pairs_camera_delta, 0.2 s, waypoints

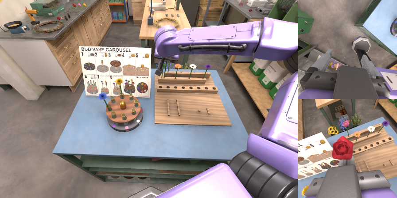R 87 -193 616, 13 -6 99, 98 19 -12, 5. L -542 88 178, 0 65 76, 92 -29 25, 94. Base. Head -23 50. Camera 635, 0 -65 -76

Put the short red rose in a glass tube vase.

R: position x=-56 y=+43 z=-24 rotation rx=-0.5 ry=-2.8 rz=-2.5 grip=+2 | L: position x=+0 y=+0 z=+0 rotation rx=+0.1 ry=+0.0 rz=+0.0
